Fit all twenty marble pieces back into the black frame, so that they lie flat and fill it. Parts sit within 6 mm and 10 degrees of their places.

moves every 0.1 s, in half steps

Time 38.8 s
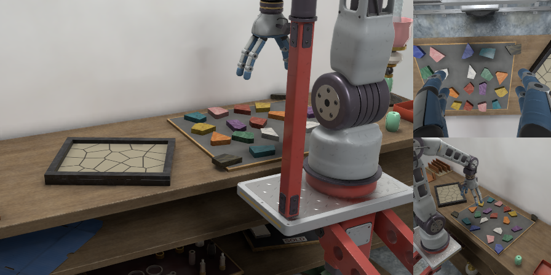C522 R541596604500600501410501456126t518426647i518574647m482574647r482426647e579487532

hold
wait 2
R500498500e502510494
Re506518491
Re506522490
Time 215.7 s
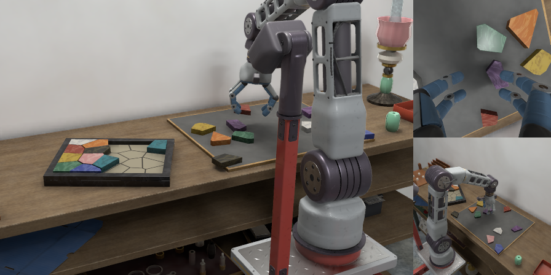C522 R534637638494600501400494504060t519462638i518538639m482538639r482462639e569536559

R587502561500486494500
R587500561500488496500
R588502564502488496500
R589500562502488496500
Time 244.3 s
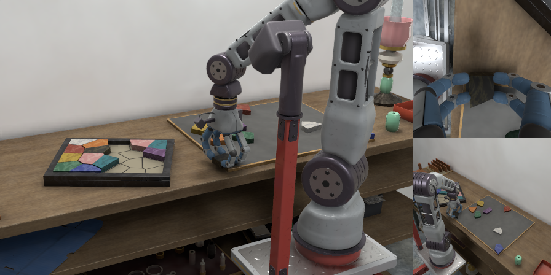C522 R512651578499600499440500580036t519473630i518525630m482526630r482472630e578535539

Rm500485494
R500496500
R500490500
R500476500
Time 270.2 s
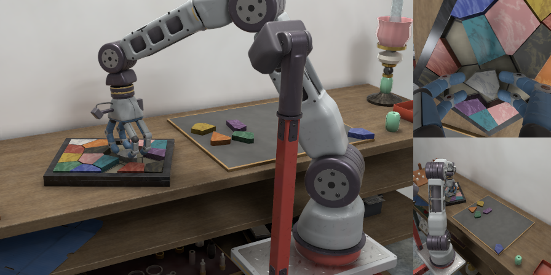C522 R452645580508599490437513577055t518465634i518536635m482535635r482464635e527547558

R511500494500516500500t500499501
R512500486500506500500
R513500477
R515500474
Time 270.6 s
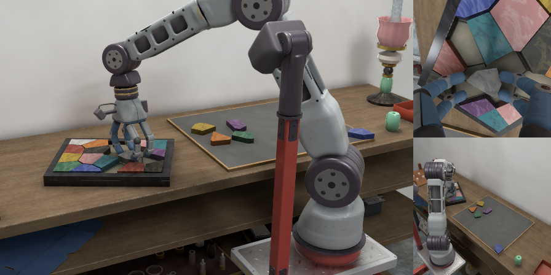C522 R455645577508599489441513580056t518464635i518536635m482536635r482464635e530546557

R512498475
R510500480
R507500488
R505500493
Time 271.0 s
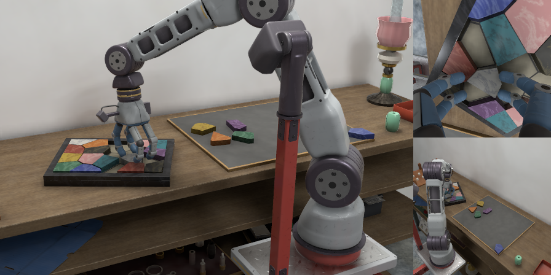C522 R457645573508599489441513580056t518464635i518536635m482536635r482464635e532544554

hold
hold
hold
R497496501t500498503i500502503m500502503r500498503
R497492503
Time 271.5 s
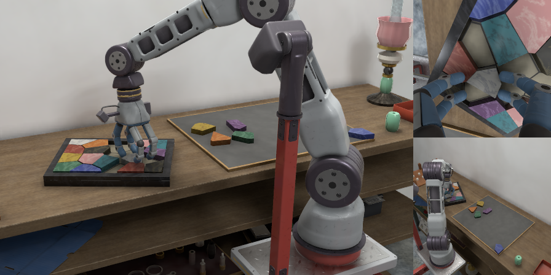C522 R456645573508599489441513580057t518464636i518537636m482536636r482463636e532544554

R500478504500498500500i500501502m500501502r500499502
R506468507500494500500
R523468522502486501500
R541478543502476501500
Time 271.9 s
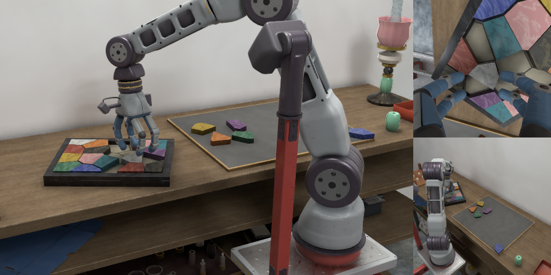C522 R459639576508599490437513576059t518462638i518538638m482538638r482462638e535543554

R555484557501470503500
R563492562503466503500
R567496564503464503500
R567498564504464502500
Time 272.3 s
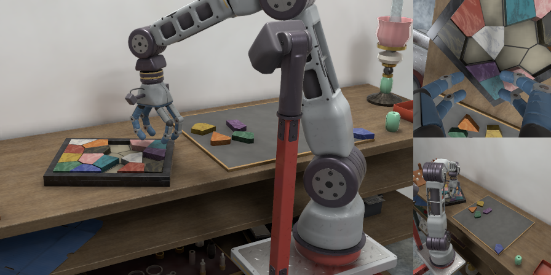C522 R471637589508599493420510559059t518462638i518538638m482537638r482462638e544540555

R566500566504464502500
R564498565503464503500
R564500565501464503500
R567498564501464503500
